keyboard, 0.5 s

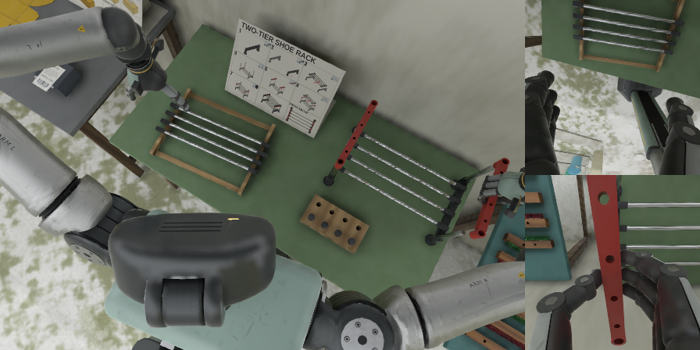R 661 981 226, 0 100 -1, -88 0 47, 16, tips 0 -18 144, 23 16 147, 0 16 146, -23 16 146. L -283 817 462, -1 100 0, 93 1 -36, 126, tips 0 76 145, 23 -74 147, 0 -74 147, -23 -74 147. Base. Camera 1260, -1 96 29, 100 1 0

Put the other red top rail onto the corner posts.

R> d7 f13 s1 e2 x15
